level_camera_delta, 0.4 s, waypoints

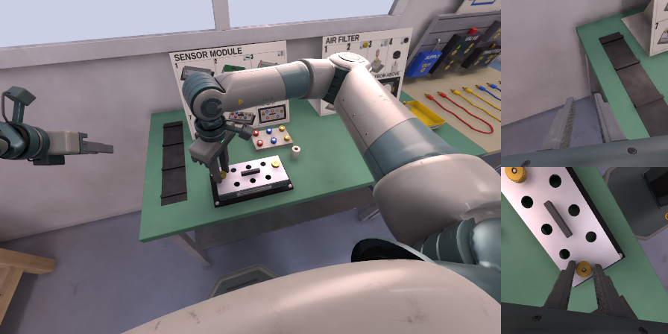R -88 456 315, 0 100 0, -45 0 -89, 32. L -434 391 355, -3 79 61, 100 -1 5, 34. Camera 1372, 0 80 60, 100 0 0

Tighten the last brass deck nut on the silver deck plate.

R500500501500497500468 L500500500
